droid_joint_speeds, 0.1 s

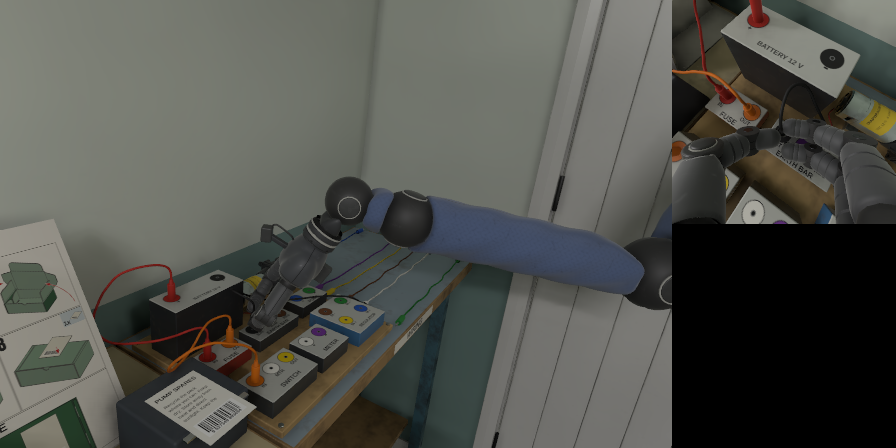R joints 21 -2 -9 82 1 -71 91, 955 -112 882, 53 7 -85, 13 -99 0, 1, tips 0 -16 160, 15 8 160, -15 8 159. Torso joints 933. Base. Camera 742 553 1304, 13 -94 -33, -98 -16 8

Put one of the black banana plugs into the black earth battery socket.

[-0.02, 0.00, -0.01, -0.06, 0.01, 0.08, -0.01, 1.00, 0.000, 0.000, 0.000, 0.000, 0.000, 0.000, 0.000, 0.000, 0.000, 0.001, 0.000, 0.000, 0.00]
